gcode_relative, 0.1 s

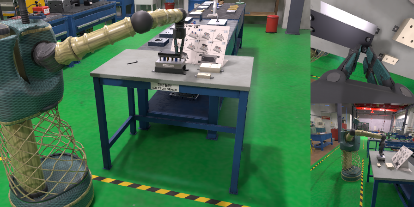R 860 -427 159, -5 -3 -100, 53 -85 0, 18. Base. Camera -621 -1765 706, 62 66 -42, 72 -69 -3

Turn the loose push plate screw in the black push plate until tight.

G91 G1 X2.2 Y-1.6 Z0.0 A0.0 B0.0 C11.0 S17.9
